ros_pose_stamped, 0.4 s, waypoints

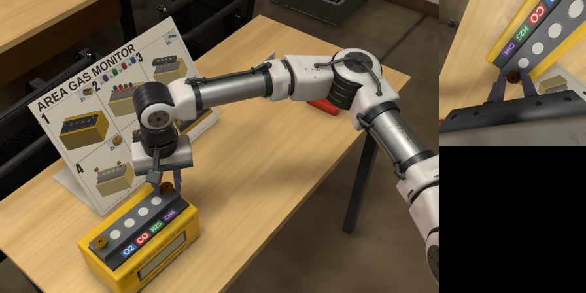R 777 103 141, 1 1 -100, 64 77 1, 31. Base. Camera 276 502 925, 45 -51 -73, -77 -63 -4
pose: {position: {x: 0.7768, y: 0.1029, z: 0.1411}, orientation: {x: 0.338, y: 0.941, z: 0.005, w: 0.006}}
gripper: {position: 0.0313}
base: {forward: 0.0000, left: 0.0000, turn_left: 0.000}

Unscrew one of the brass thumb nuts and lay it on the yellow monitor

pose: {position: {x: 0.7772, y: 0.1032, z: 0.1418}, orientation: {x: 0.741, y: 0.671, z: 0.006, w: 0.003}}
base: {forward: 0.0004, left: -0.0005, turn_left: 0.000}
